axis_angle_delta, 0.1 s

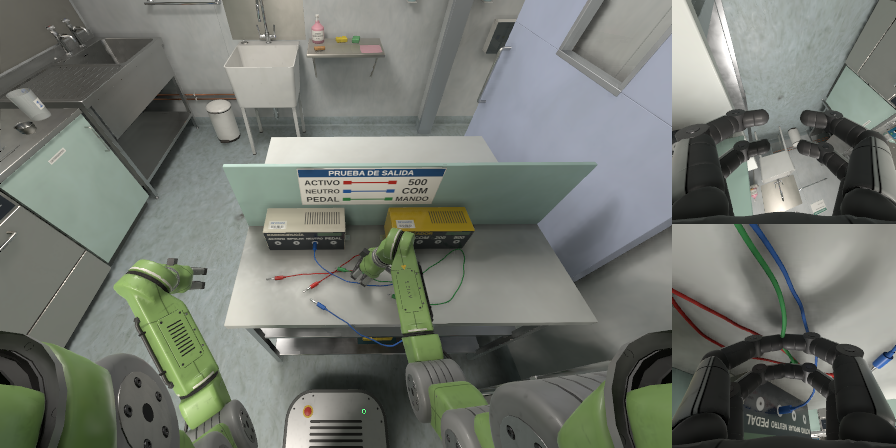R 507 -82 30, 19 31 -93, -87 49 -1, 0, tips 18 -6 130, 18 4 130, -18 5 131, -18 -5 131. L 429 429 158, 48 31 -82, -8 95 31, 30, tips 19 23 131, 18 -23 131, -18 -23 131, -18 23 131. Base. Head 0 52. Camera 108 1 807, 61 0 -79, 0 -100 0

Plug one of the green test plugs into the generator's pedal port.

right position: -0.2 -1.4 -0.1; rotation: -0.28 0.20 0.94 5.3; thumb: 0.1 2.1 -1.8; index: 0.0 -3.0 -2.8; middle: 0.0 -3.1 -3.0; ring: 0.0 3.0 -2.9
left position: 0.0 0.0 0.0; gripper: 3.0; thumb: 0.0 0.0 0.0; index: 0.0 0.0 0.0; middle: 0.0 0.0 -0.1; ring: 0.0 0.0 -0.1
base: 0.0 0.0 0.0
